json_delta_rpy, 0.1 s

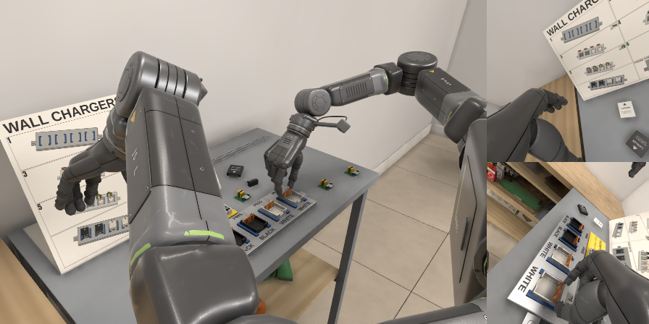R 445 -191 38, 0 0 -100, 32 95 0, 17, tips 15 23 125, 15 67 126, 7 45 64, -10 42 57, -22 42 52. L 567 238 209, 0 0 -100, -100 0 0, 96, tips 15 12 123, 21 -106 124, 4 -106 125, -13 -107 122, -28 -104 102. Base. Camera 232 551 525, 35 -80 -48, -91 -42 3

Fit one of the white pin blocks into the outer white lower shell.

{"right": {"position": {"x": 0.0, "y": 0.0, "z": 2.2}, "grip": 0.22, "thumb": {"thumb_x": 0.0, "thumb_y": -1.0, "thumb_z": 0.0}}}
